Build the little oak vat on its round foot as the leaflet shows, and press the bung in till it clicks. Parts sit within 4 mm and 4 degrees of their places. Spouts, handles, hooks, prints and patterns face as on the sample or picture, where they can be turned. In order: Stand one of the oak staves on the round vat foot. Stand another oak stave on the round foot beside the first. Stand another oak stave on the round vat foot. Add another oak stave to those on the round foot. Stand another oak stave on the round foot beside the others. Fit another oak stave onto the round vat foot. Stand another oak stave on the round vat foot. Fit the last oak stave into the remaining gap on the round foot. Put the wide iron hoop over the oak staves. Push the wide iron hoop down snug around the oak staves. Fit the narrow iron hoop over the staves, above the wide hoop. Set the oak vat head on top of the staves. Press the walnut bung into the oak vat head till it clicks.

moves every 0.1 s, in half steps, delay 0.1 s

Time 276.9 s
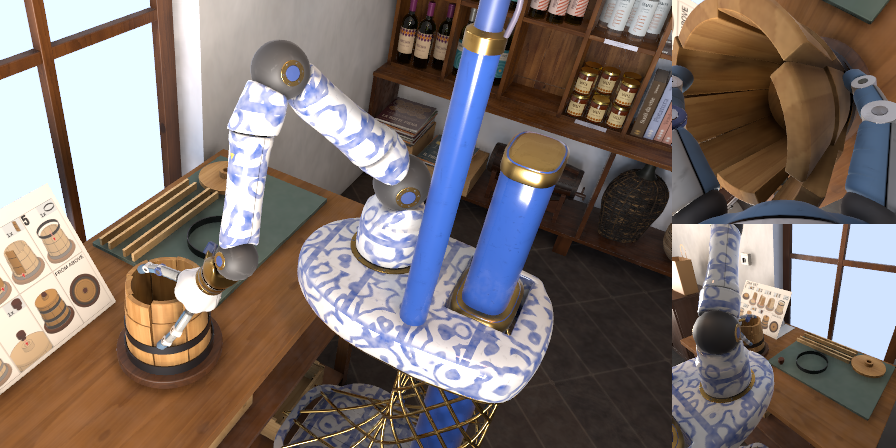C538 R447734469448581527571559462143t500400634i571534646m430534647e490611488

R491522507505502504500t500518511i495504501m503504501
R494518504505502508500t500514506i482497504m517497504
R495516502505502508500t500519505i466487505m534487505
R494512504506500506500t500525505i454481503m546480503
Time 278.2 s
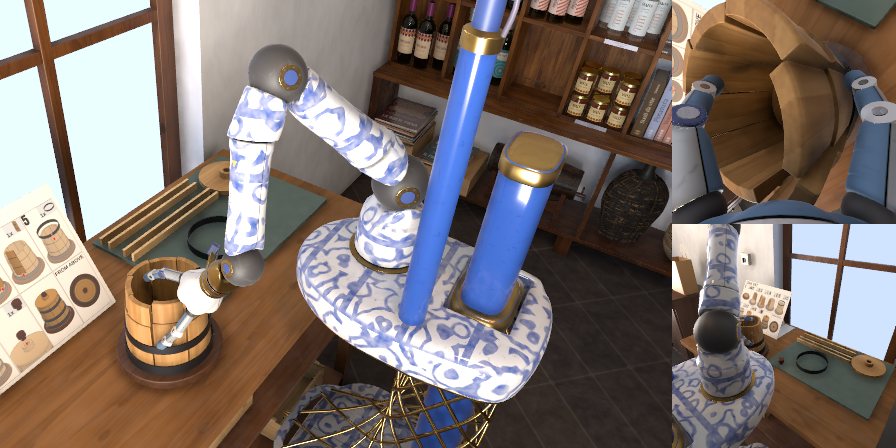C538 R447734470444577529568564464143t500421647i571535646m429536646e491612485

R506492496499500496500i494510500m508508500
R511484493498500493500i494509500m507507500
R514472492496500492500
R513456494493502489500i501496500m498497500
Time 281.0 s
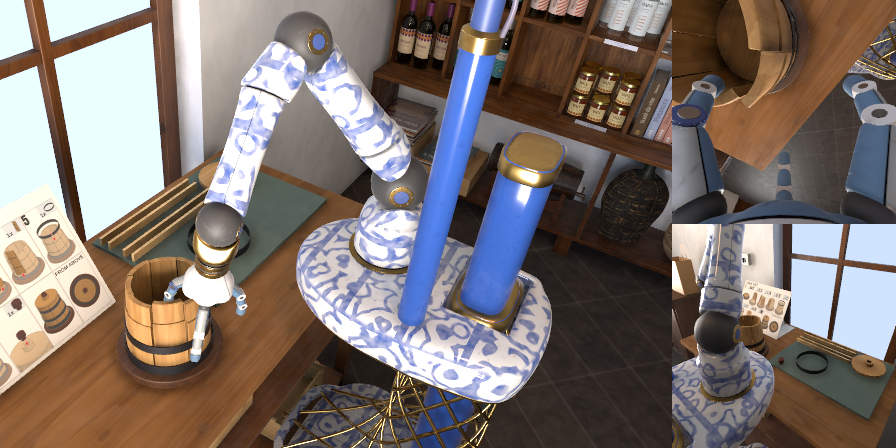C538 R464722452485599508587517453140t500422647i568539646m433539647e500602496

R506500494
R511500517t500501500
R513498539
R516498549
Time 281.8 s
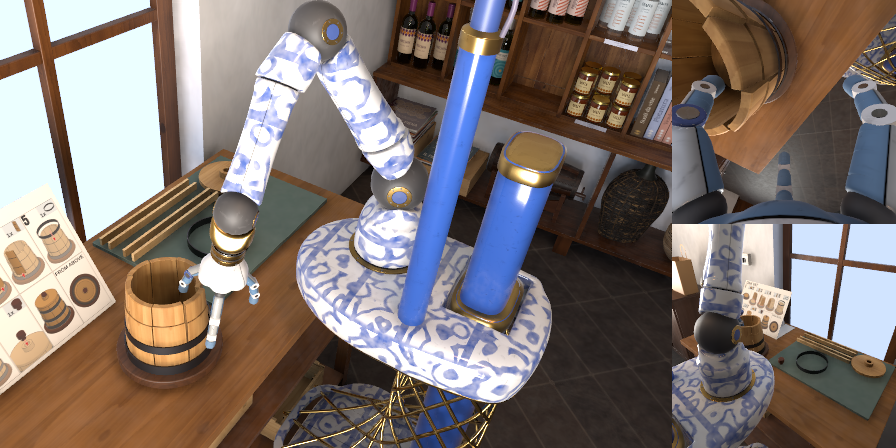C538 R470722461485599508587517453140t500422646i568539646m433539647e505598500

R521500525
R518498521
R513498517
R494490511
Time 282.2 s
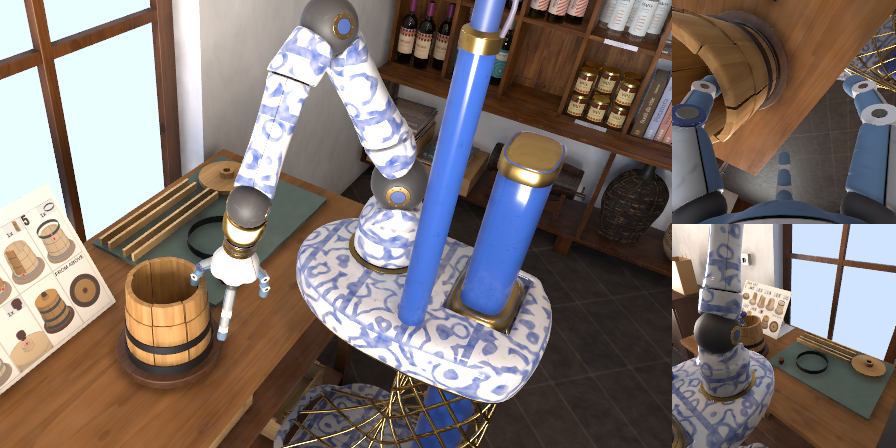C538 R474722466485598508587517453140t500422646i568539646m433539647e510595501

R471480504
R452468514
R442460530
R436452543
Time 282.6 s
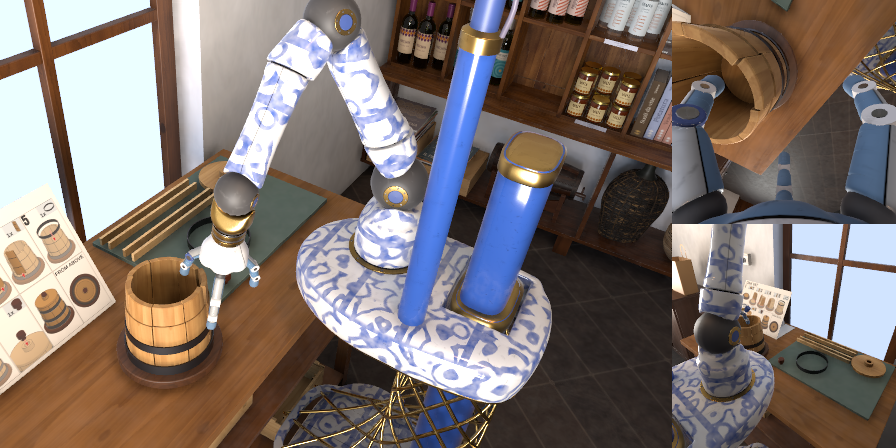C538 R468718468485599508587517453140t500422646i568539646m433539647e511594504

R430448547
R438454541
R456468529
R477482517
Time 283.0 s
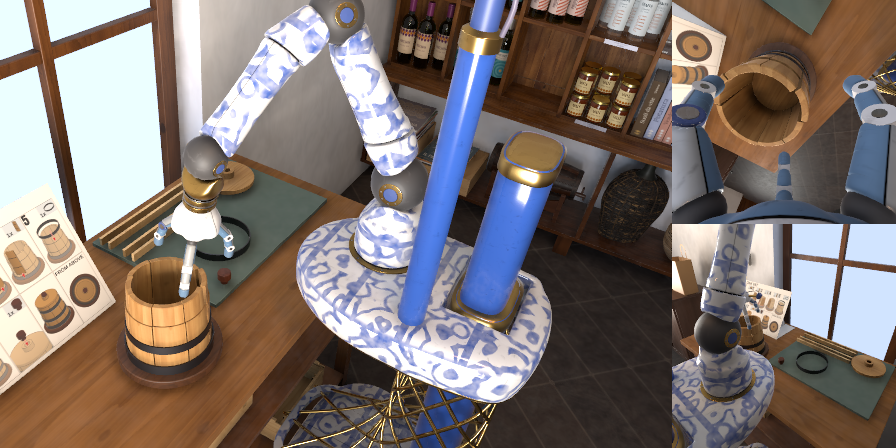C538 R453707478485599508587517453140t500422646i568539646m433539647e512594512

R491492507
hold
R498500499
hold
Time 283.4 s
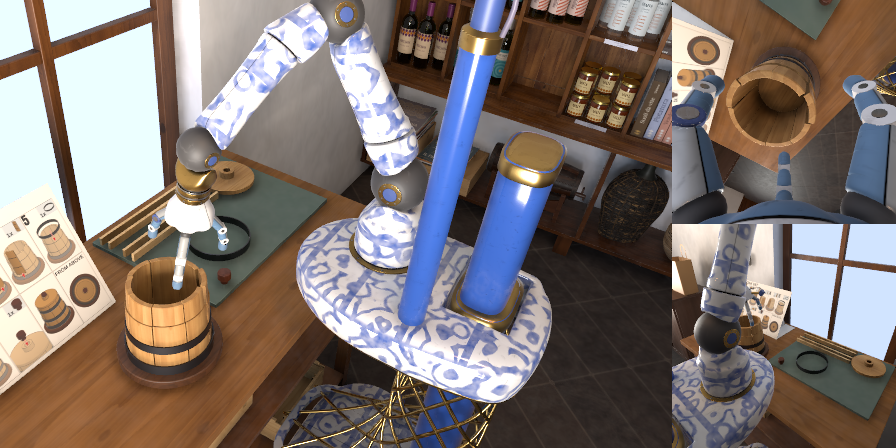C538 R451706479485599508587517453140t500422646i568539646m433539647e513594513

hold
hold
R499498519500506500500t500495500i504503500m495503500
R498498542499514497500t500489496i509505496m490505496
R494500568499522497500t500485493i513508493m486507493
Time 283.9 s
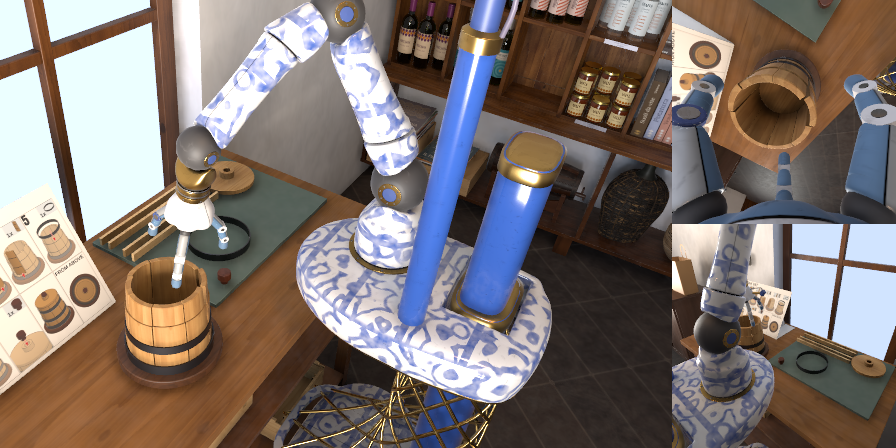C538 R451705482485599508585517451143t500419646i570541646m430541646e513594513

R491502588497528497500t500482489i515509489m485508489
R492504604497534497500t500487491
R494510611496538494500i507504494
R496522609496538494500t500498498m497502497
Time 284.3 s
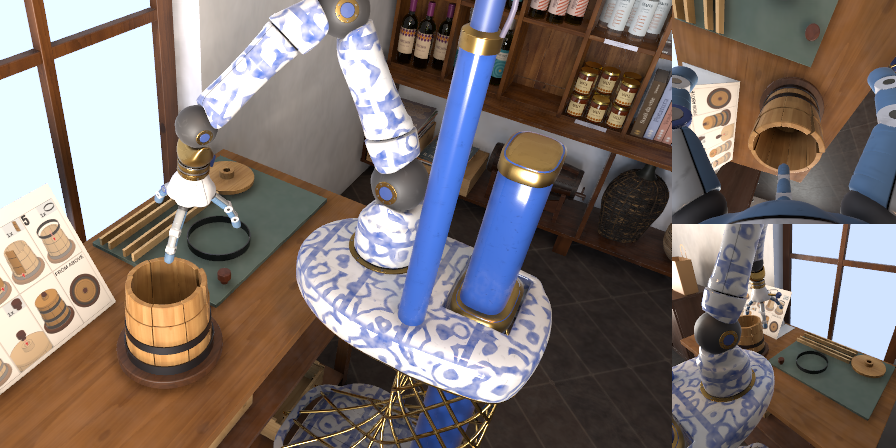C538 R449706499489599509575514435143t500402637i584549638m416548638e515594519

R500534606497538497500
R502548599497538497500
R507560592497538497500
R510568591496538499500
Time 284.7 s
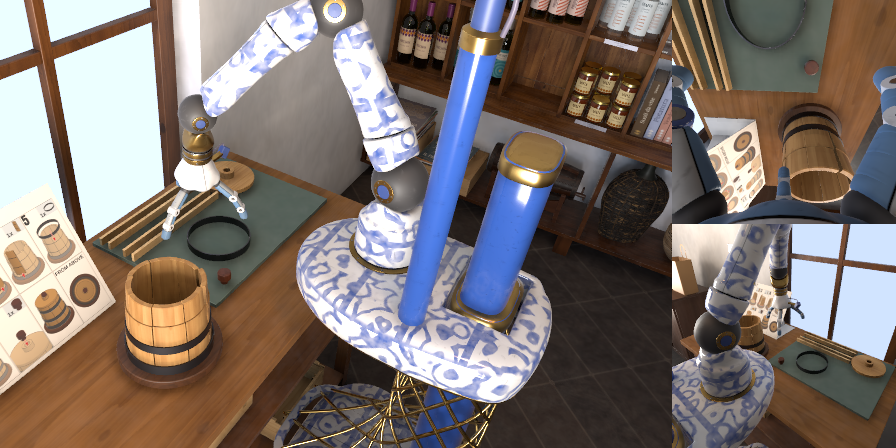C538 R449715524496600507550507414143t500400635i586550635m413550635e513598529

R511572587496536499500
R512574585494536498500
R512574585494536498500
R512570583496536501500
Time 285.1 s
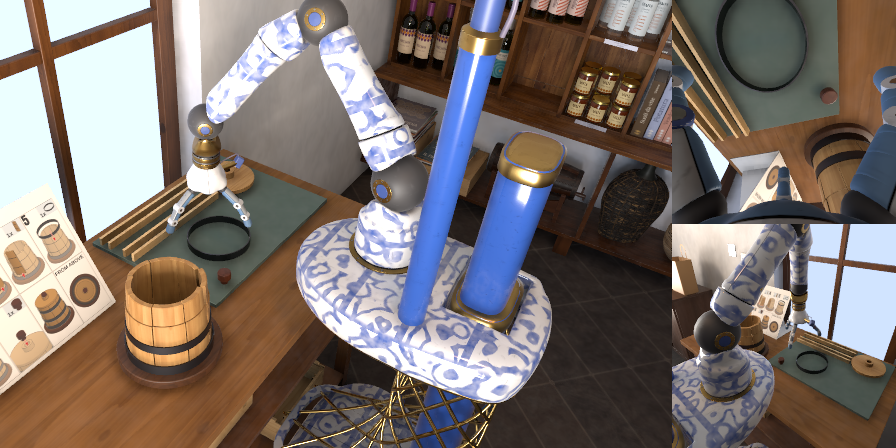C538 R451731543500600503525503403143t500400635i586550635m413550635e507607540

R510566578497532501500
R508556560498522499500
R504542542500512500500
R502524524
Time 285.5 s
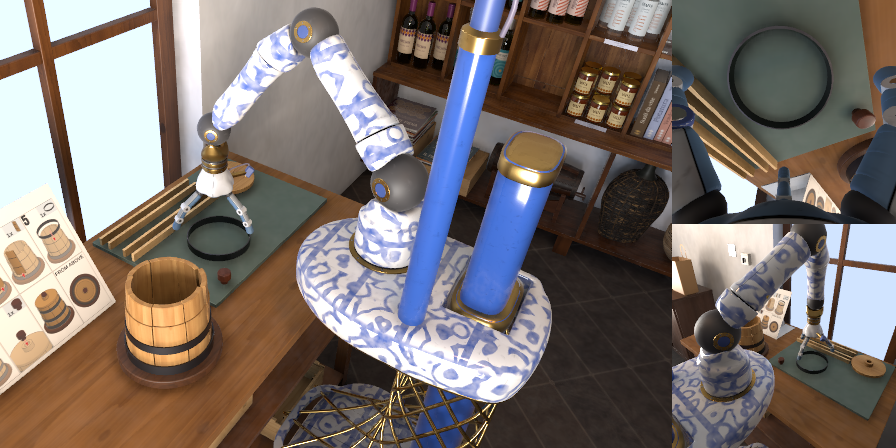C538 R453745558501600500504500400143t500400635i586550635m413550635e504618550

R500510511
hold
hold
hold
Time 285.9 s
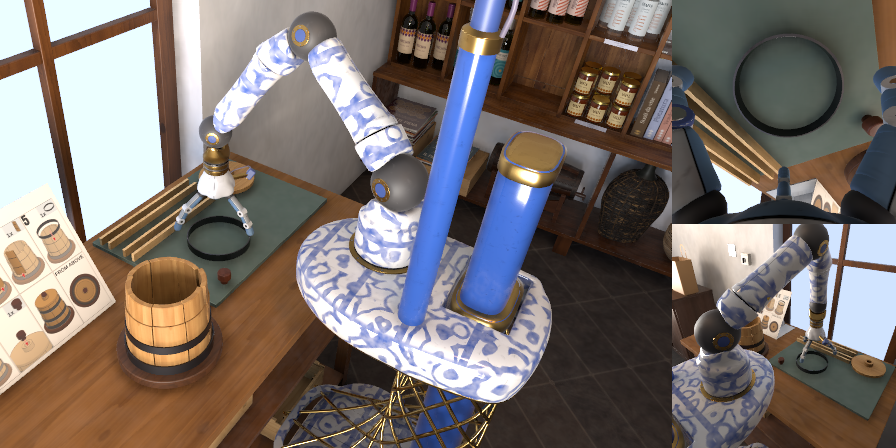C538 R453747560500600500503500400143t500400635i586550635m413550635e503621552

R506518496t500504503i497498502m503499502
R510538495t500506505i496497504m505497504
R508548496t500506505
R503546499t500506504i497498503m504498503
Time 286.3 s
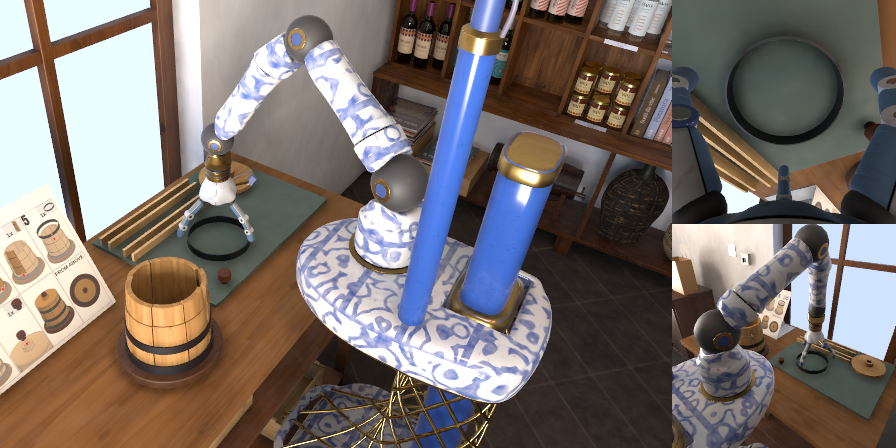C538 R454752559500600500503500400143t500404638i584548637m416548637e502622552

R500536500t500506504i495497504m503498503
R500522500t500506503i495497504m503498503
R500512500i495498504m503498503
R500506500t500504502i495498503m504498503
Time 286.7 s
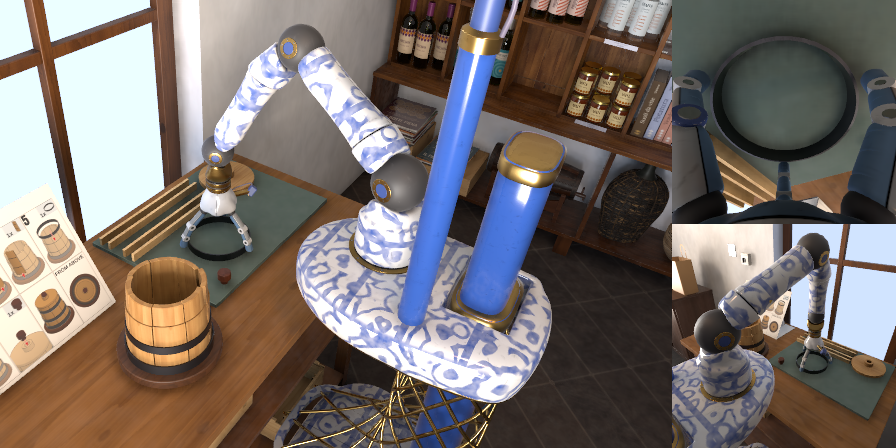C538 R454759559500600500503500400143t500411642i579545641m420546640e498628553

R500502500i495497503m505497503
Ri495497503m505497503
Rt500502501i500499500m504497503
Rt500504502i491495504m508495504
Rt500520506i470482508m529483508
Rt500537507i448470506m550472506
Rt500542506i443467503m556469503
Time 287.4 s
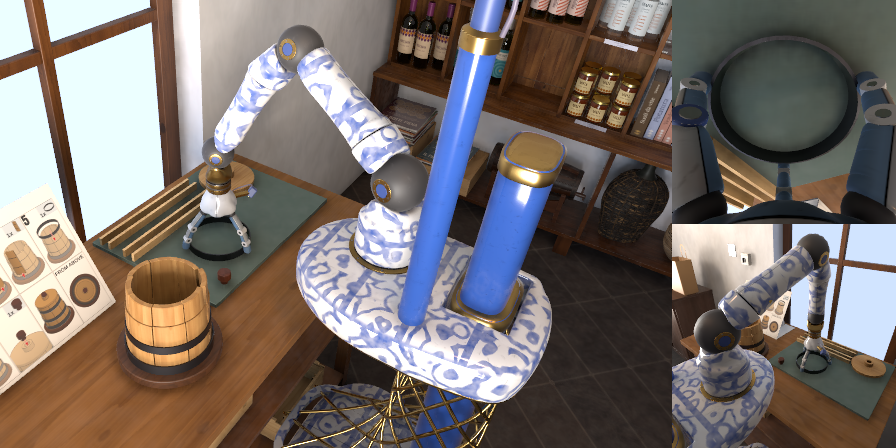C538 R454760559500600500503500400143t500415644i574542644m426542644e498628553

hold
Rm554469503
hold
R500498500
R500480500
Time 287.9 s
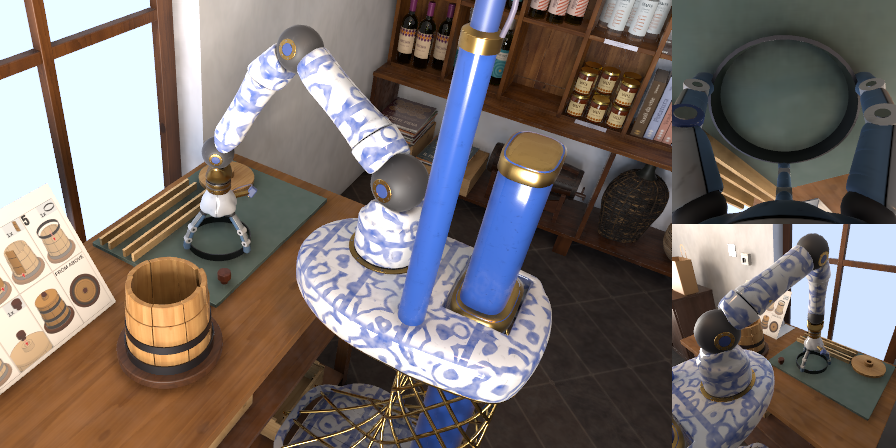C538 R454760559500600501503501400143t500416644i573542644m427542644e498628553

R499456497
R497428484
R495408466
R494402447t500541506m553468503
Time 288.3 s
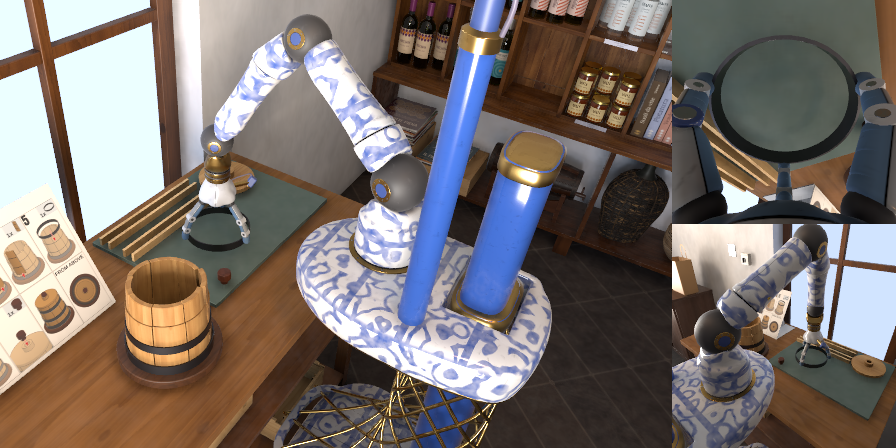C538 R454751558500600501504501400143t500416644i573542644m427542644e501622551

R489404430
R488406421498500499500
R489404419
R490406417
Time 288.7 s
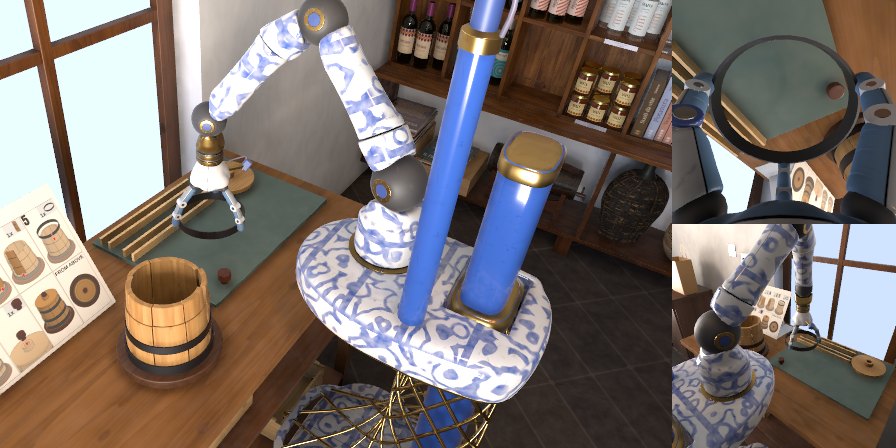C538 R452728542500600501503501400143t500415644i573542644m427542644e508608541

R487412414
R485424407
R485436396
R484456386
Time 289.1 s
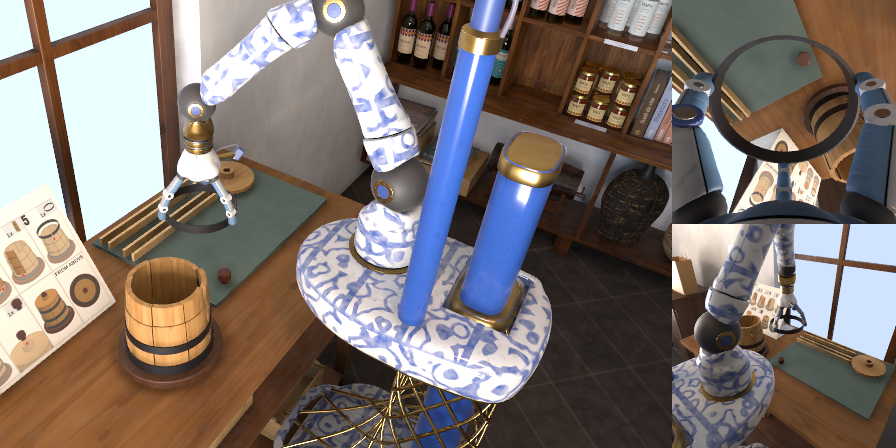C538 R450712526500600501503501400143t500415644i573542644m427542644e514598529

R483478383m552468504
R482494381
R482500379
R484504381
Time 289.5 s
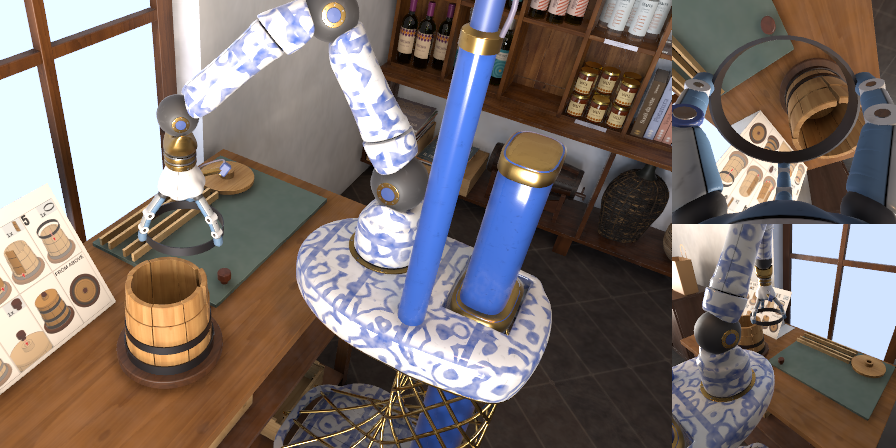C538 R446706497500600501503501400143t500415644i573542644m427542644e511597519

R483504388
R489506409497500501500e467518475
R492506433
R496504464
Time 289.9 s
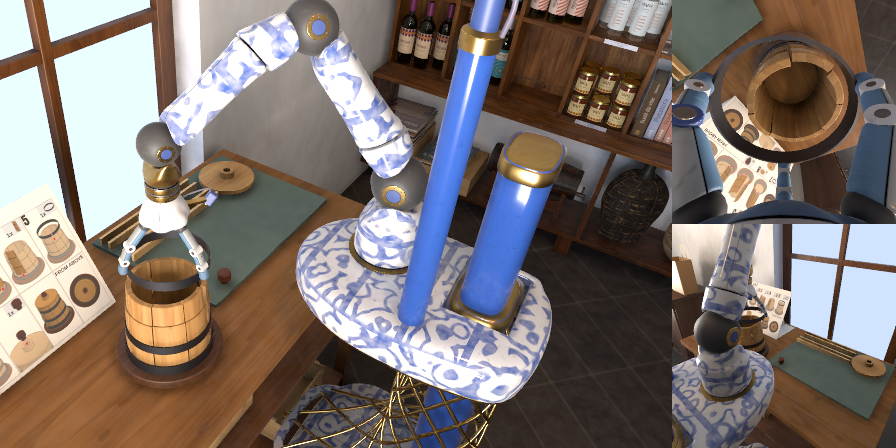C538 R444707475500600500503500400143t500415644i573542644m427542644e503600511

R498502487
R499498497
R500498500
R500498500
